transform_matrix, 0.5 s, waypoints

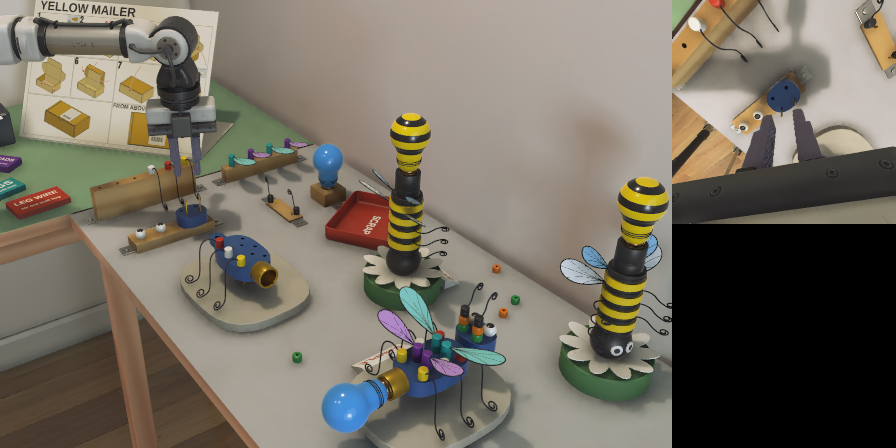R 660 138 886, 1 2 -100, 88 -47 0, 22. Base. Camera 135 -984 1493, 52 69 -51, 80 -60 0
matrix: 0.472 0.882 0.008 0.660 0.882 -0.472 0.016 0.138 0.018 0.000 -1.000 0.886; gripper: 0.022
base: 0.000 0.000 0.000

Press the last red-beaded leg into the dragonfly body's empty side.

matrix: 0.031 1.000 -0.002 0.682 0.999 -0.031 0.040 0.268 0.039 -0.003 -0.999 0.868
